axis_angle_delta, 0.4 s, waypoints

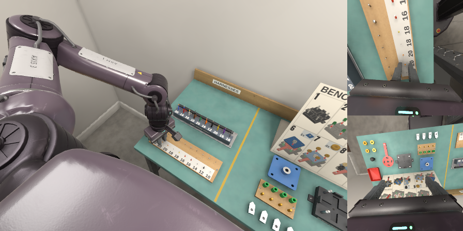R 482 -352 322, 0 0 -100, 0 100 0, 110. L 344 264 21, 0 0 -100, -97 24 0, 17. Base. Head 35 54. Camera 115 42 641, 47 33 -81, 57 -82 0

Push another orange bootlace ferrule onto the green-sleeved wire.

right position: 0.0 0.0 0.0; rotation: 0.85 -0.49 0.20 0.1
left position: 0.0 0.1 0.0; rotation: -0.30 0.45 -0.84 0.3; gripper: 0.0
base: 0.0 0.0 0.0
head: -0.1 0.0
